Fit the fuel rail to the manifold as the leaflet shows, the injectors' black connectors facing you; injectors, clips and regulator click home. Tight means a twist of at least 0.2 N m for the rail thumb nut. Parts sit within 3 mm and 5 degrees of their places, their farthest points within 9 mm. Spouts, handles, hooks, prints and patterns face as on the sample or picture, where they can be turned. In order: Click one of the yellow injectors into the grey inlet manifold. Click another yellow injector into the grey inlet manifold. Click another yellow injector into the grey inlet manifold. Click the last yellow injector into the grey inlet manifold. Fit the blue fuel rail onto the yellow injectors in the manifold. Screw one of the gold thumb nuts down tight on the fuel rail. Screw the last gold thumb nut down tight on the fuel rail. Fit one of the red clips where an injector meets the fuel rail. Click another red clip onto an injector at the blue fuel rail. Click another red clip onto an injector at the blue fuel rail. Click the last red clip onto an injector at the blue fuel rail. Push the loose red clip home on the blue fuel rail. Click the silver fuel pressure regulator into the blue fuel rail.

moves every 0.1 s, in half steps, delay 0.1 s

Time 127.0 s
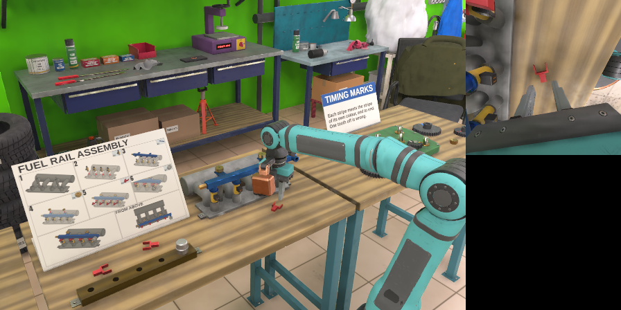C526 R534693556500600499586500449034

R500512500
R500528498
R502544498
R502554498500502500500
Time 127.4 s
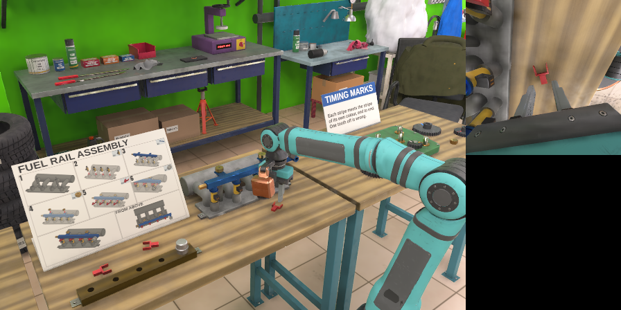C526 R533696556500600500586500449034

R502548500
R502538500
R502520498
hold
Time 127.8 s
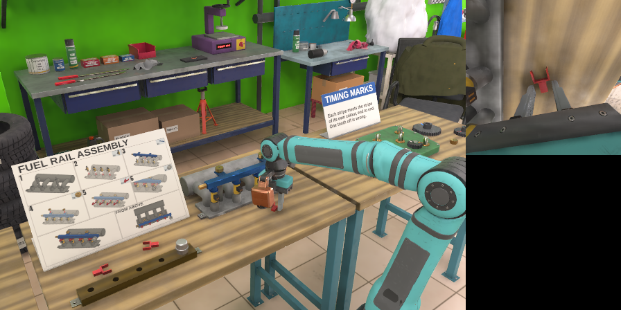C526 R534705556500600500585500448034

R500500498
hold
R500498500500500500467
hold
